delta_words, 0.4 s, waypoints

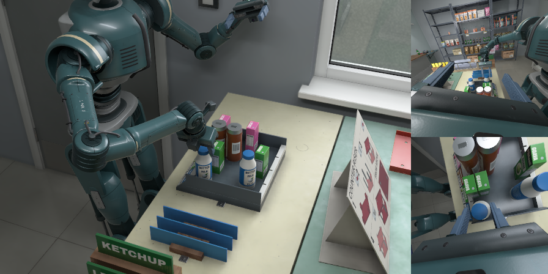R -17 990 1280, 17 89 42, 92 0 -38, 46. L 119 718 1612, -31 7 -95, -88 36 32, 110. Base. Camera 1152, -1 59 80, 100 1 0

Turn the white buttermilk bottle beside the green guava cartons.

R down 2 tipaway 0 close 15 L right 0
